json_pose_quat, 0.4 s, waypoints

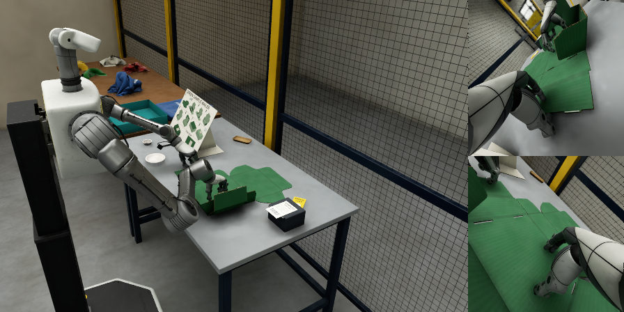R 584 17 18, 2 0 -100, 90 44 1, 81, tips 11 4 134, 25 99 135, 7 102 136, -11 43 72. L 578 327 8, 21 -10 -97, -51 84 -20, 18, tips 16 -27 122, 17 -75 124, 7 -47 80, -11 -43 72. Base. Camera -29 -1387 1063, 39 79 -48, 90 -44 2
{"right": {"position": [0.584, 0.017, 0.018], "rotation": [0.008, 0.530, 0.848, 0.004], "gripper": 0.081, "thumb": [0.011, 0.004, 0.134], "index": [0.025, 0.099, 0.135], "middle": [0.007, 0.102, 0.136], "ring": [-0.011, 0.043, 0.072]}, "left": {"position": [0.578, 0.327, 0.008], "rotation": [0.089, -0.275, 0.954, -0.080], "gripper": 0.018, "thumb": [0.016, -0.027, 0.122], "index": [0.017, -0.075, 0.124], "middle": [0.007, -0.047, 0.080], "ring": [-0.011, -0.043, 0.072]}, "base": [0.000, 0.000, 0.000]}

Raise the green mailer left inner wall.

{"right": {"position": [0.585, 0.017, 0.002], "rotation": [0.007, 0.533, 0.846, 0.010], "gripper": 0.066, "thumb": [0.014, 0.023, 0.134], "middle": [0.007, 0.099, 0.137]}, "left": {"position": [0.580, 0.318, 0.016], "rotation": [0.092, -0.275, 0.952, -0.099], "gripper": 0.019, "thumb": [0.016, -0.026, 0.122], "index": [0.018, -0.075, 0.123], "middle": [0.007, -0.047, 0.081]}}
